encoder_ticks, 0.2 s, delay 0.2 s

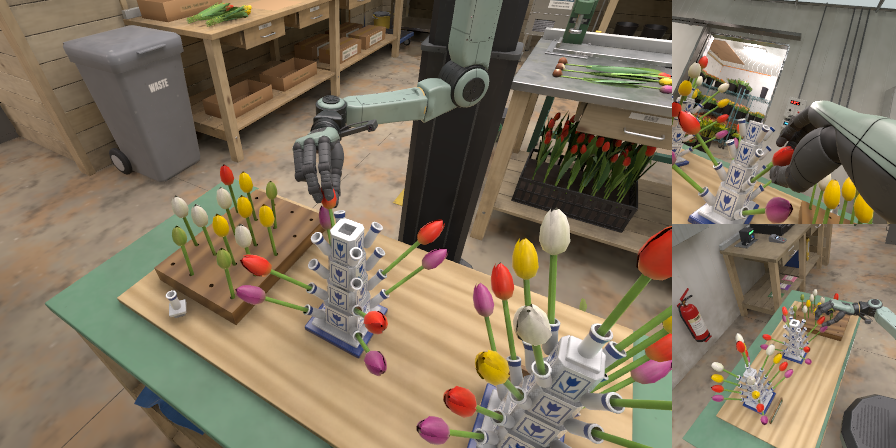R joints 49 -8 99 87 -66 -70, 527 -138 1017, 69 40 -61, 68 -5 73, 34, tips 19 30 149, 30 83 150, 9 83 150, -13 49 79. Torso joints 785. Camera 1029 113 1431, -68 -32 -66, -41 91 -2
2603,1954,3176,3037,1302,1254,34,19,30,149,30,83,150,9,83,150,-13,49,79,785

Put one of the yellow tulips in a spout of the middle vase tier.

2640,1949,3209,3028,1263,1280,42,19,26,149,30,87,150,9,87,150,-13,49,80,785
